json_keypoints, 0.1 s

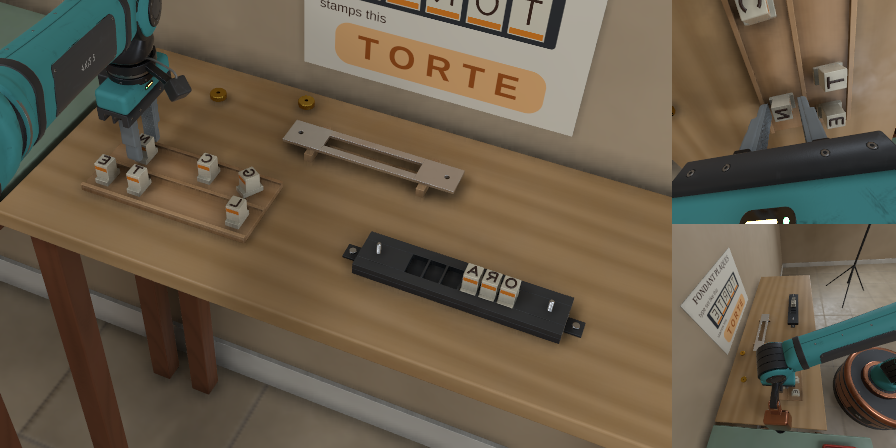R 753 114 37, 0 0 -100, -100 8 0, 35. Camera -122 -441 897, 67 21 -71, 32 -95 2
{"arm": {"points": [753.0, 113.7, 156.8, 780.9, 111.6, 36.9, 725.9, 116.1, 36.8]}}

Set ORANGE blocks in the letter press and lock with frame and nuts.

{"arm": {"points": [753.0, 113.8, 156.5, 770.9, 112.6, 36.6, 735.9, 115.5, 36.5]}}
